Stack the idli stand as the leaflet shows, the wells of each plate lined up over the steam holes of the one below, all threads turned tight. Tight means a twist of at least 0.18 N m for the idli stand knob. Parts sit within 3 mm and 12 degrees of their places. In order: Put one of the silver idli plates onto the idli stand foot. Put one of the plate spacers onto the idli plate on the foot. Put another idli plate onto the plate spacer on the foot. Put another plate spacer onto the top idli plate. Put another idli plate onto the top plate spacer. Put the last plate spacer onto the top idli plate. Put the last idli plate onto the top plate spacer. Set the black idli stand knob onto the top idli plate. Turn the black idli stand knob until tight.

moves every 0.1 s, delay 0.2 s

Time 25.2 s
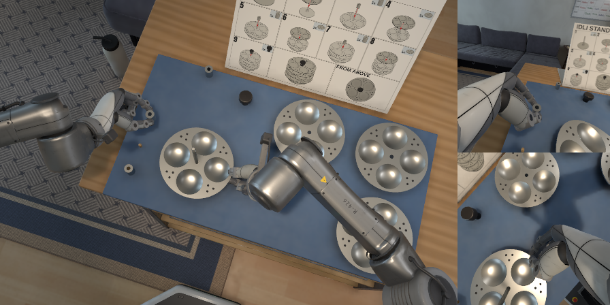C573 R503749311426561528564577500000t520553626i524568635m501562633r489543572e588711241 L457738341564577507511499401005t516465633i517435635m507452568r489454560e349675286

R523468499500496497500t498491504i501499500m503502501 L529463472500511500500t501491498i501509497
R531471506500495496500t498491504m503503501 L529466473500510500500t501489497i501510497
R543484514501495496500t499493503 L529470473500510500500t501486496i502512496
R550494519501495497500t499496501m502502500 L527480476500507499500t501487496
R552497520500495496500t500498501m501501501 L523491479t501489497i502511497
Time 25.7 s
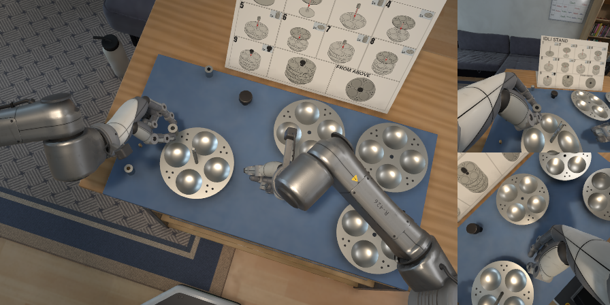C573 R516739310428564525567574504011t517539633i525567635m504565634r489543572e596702238 L473720327564577495493500400005t516465634i517435635m507452568r489453560e354668291

R544497517500496496500t500498500e508492495 L515497486t501489497
R532497513501498497500 L506499493t501490497i501510497e507501505
R518498507501499498500t500499500 Lt501492498i501509497
Lt501493498i501507498
Lt501494498i501506498
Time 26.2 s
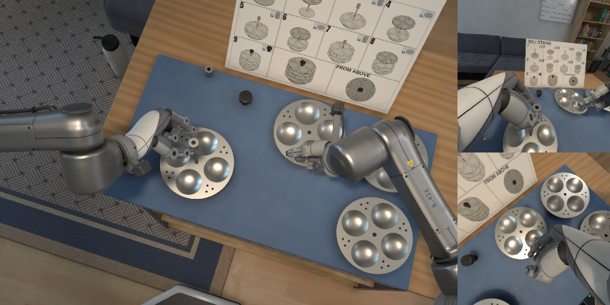C573 R540737319430568519571570510017t516534634i525567635m506567636r489543572e602696234 L483715318564577492487500401005t516464634i517435635m507452568r489453560e360668296

Lt501494499r500501501
Lm500500501
Lt501492498i501508498
Lt501492498i501507498
R499499499 L499500499t501493498i501506498
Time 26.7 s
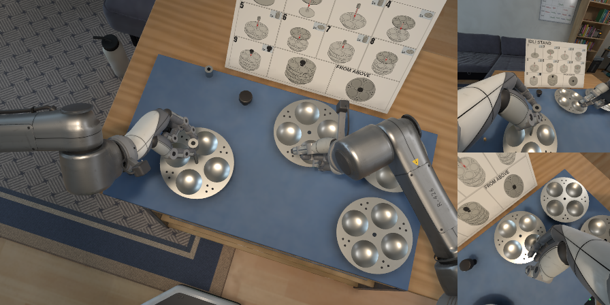C573 R542737320430569520571569510017t516534634i525567635m506567636r489543572e603695234 L482715318564576491487500401006t516465634i517435635m507452568r489454561e360668296

Lt501495499i501505499
Lm500500501r500500501
hold
Lt500497499i500504499m500500502r500500502
Lt501498499i500503499m500500503r500501502
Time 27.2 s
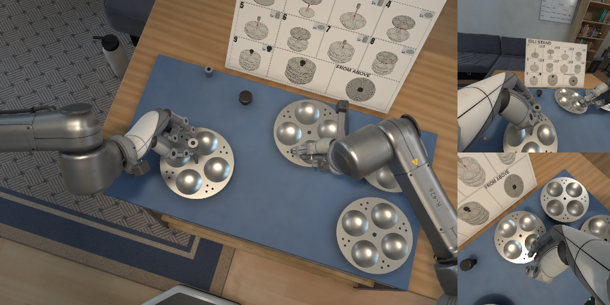C573 R541737320430569520572569510017t516534634i525567635m506567636r489543572e603695234 L482715318564576491487500401006t516465634i517434635m507452569r489454561e360668296

L499500498t501499499i500502499m500501504r500501503
L499501497t500498500m500501504r500501503
L499503498t501495499i501505499
L500505499t501491498i501509498m500499500r499500500
L500505499t501489497i501511497m500499497r500499498
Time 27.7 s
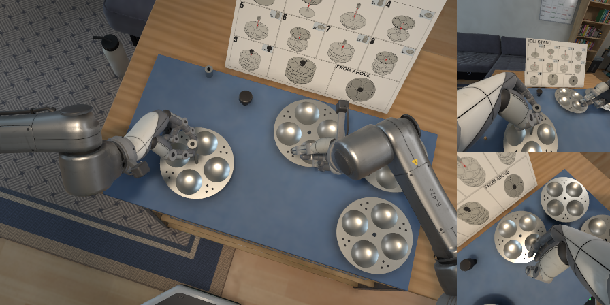C573 R541737320430569520572569510017t516534634i525567635m506567636r489543572e603695234 L482716318564576492487500401006t516466634i517434635m507453574r489455565e360668296

L500504499t501491497i501509497m500500497r500499497
L500504498t501493498i501507498m500500497r500499497
L500503498t501495499i501505499
L500502499t501496499i501504499
L500500499m500500501r500501501
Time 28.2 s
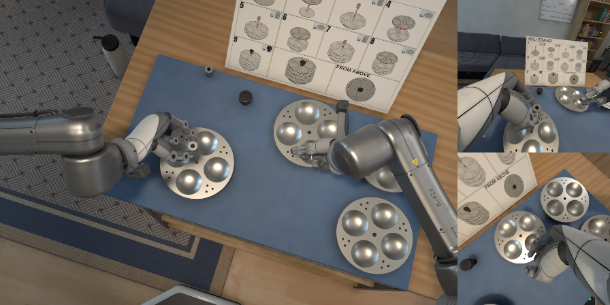C573 R541737320430569520572569510017t516534634i525567635m506567636r489543572e603695234 L482719318564576491487500401005t516465634i517435635m507452571r489454562e360670296

Lt501497500i500503499m500500502r500501502
Lt501498500i500502500m500500503r500501503
L500503499i500501500m500500504r500501503
L500515499r500501503
L500527499t501499499m500500503r500501503
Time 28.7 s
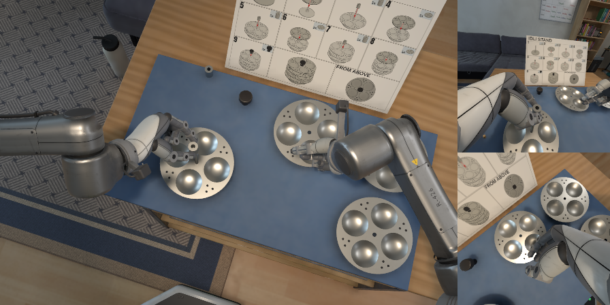C573 R541737320430569520572569510017t516534634i525567635m506567636r489543572e603695234 L482719318564576492487500401007t516466634i517434636m507452573r489455565e360670296

L499534499m499500502
L499537499m499500502r500500502
L500534499m500500502
L500528498t501496500i500504499m500500501
L500521498t500495499i500505498m500500499r500500499
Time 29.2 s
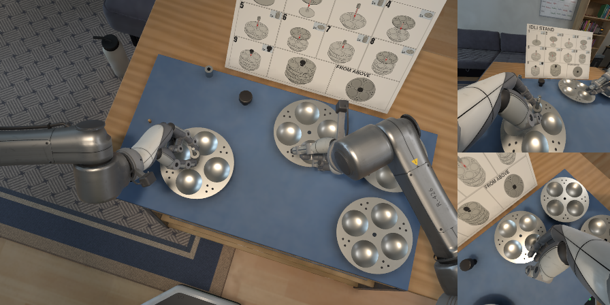C573 R541737320430569520572569510017t516534634i525567635m506567636r489543572e603695234 L482735318564576491487499401007t516466634i517434636m507453577r489456569e360680295

L499513499500500501500m500500497r500500497
L500506499t500497499i500503499
Lt500496499
Lt501494499i501506499m500500499r500499499
Lt501493498i501507498m500500497r500499498
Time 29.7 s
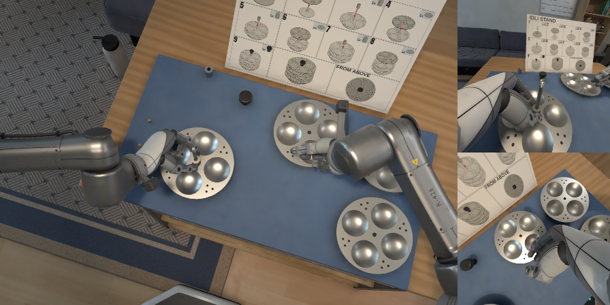C573 R541737320430569520572569510017t516534634i525567635m506567636r489543572e603695234 L482743318563577491487499401006t516465634i517434635m507452575r489456566e361687294

R504499501t500497500i500503500m501503499 Lt501496499i501505499m500500498r500500499
R515499506500499499500 Lt500499500i500501500m500500501r500501501
R527498511500497498500m500502500 L500499499t500501500i500499500
R539497515500496497500 Lt500501500i500499500
R546497517501496496500 Lt500501500i500499500
R549497519501496496500 Lt500501500i500498500
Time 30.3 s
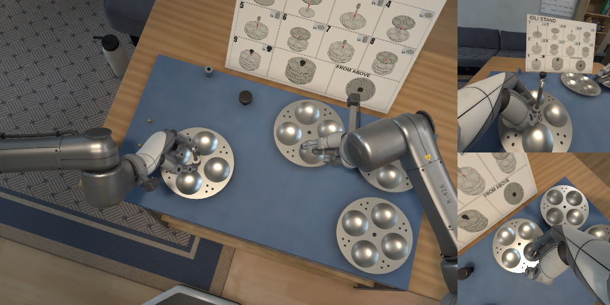C573 R550737324431570517572568512023t515531634i525570635m507570635r489543572e603694234 L482743318563577491487499401007t516466634i517433636m507452574r489456566e361687294

R549497519501496496500 L500495499t499504500i499496500
R546499518501496496500 L499482499t499508500i499492500m500500502r500500502e500486504
R538504515501496496500 L499468499i499492500m500501503r500500504e499477505
R521512510501498497500 L499455499m500501504e498468505
R507516504 L501447499m500500502r500500503
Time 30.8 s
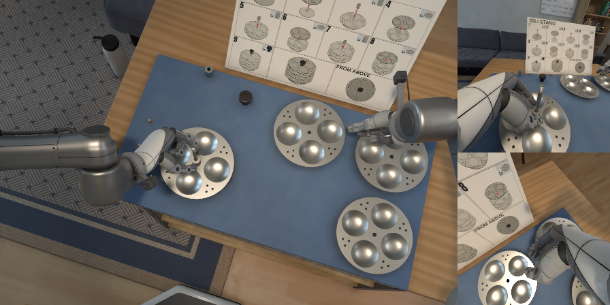C573 R575737334434574512575563519023t515531634i525570635m506570635r489543572e604688236 L482739318563577491487499401016t515472634i516427636m507452576r489456567e361684294

R500511500 L506446499499500500500m500500502
L517453499498500500500
R499500499 L533473499496500501500
L546495499495501501500
L551513499495501501500
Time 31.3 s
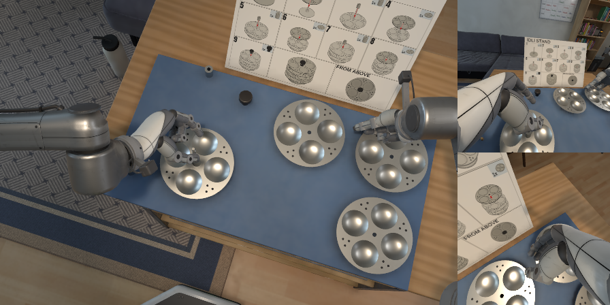C573 R579742336436576512576562520023t515531634i525570635m506570635r489543572e603689237 L486714318563577490488498401020t514475634i516423636m507453580r489456571e363669298

L549523499495500501500
L548527498495499501500
L548527498496499500500e551521512
L548528498496499500500e551520508
L545528499496500501500e548521504
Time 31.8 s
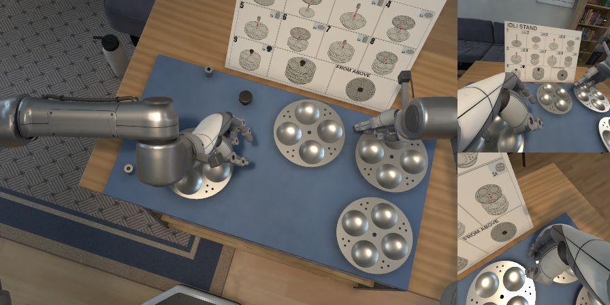C573 R579742336436576512576562520023t515531634i525570635m506570635r489543572e603689237 L513723317561577482487487402021t514475634i516423636m507453580r489456571e389678309

L539529499496500501500
L530530499497499500500
L517528499
L506523499
L500512500
